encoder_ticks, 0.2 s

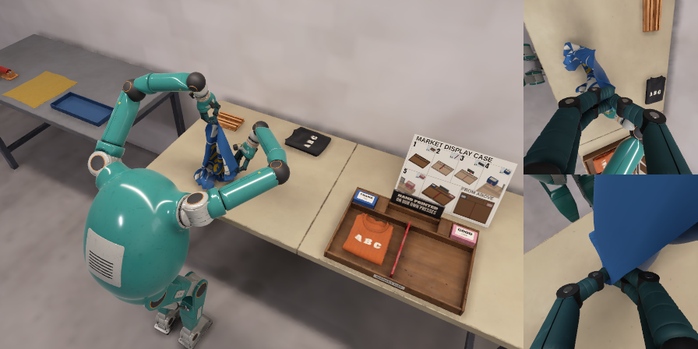R joints 113 66 -82 89 131 -87 -11, 473 -139 920, -41 34 -85, 56 83 6, 0, tips 0 -7 146, 12 3 148, -12 4 147. L joints 155 38 -77 81 -71 101 68, 466 -47 1184, 34 1 -94, 93 -17 34, 0, tips 0 4 143, 12 -3 145, -12 -6 146. Torso joints 387. Base. Camera -584 -892 2176, 61 36 -71, 49 -87 -1
3338,2798,1117,3063,3540,1053,1922,0,0,-7,146,12,3,148,-12,4,147,3810,2480,1172,2965,1240,3194,2827,0,0,4,143,12,-3,145,-12,-6,146,387,0,0,2048

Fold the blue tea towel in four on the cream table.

3374,2843,1124,3122,3515,1078,2010,0,0,6,139,12,-8,142,-12,-5,142,3809,2519,1178,2991,1241,3200,2824,0,0,-2,140,12,1,143,-12,0,143,387,0,0,2048
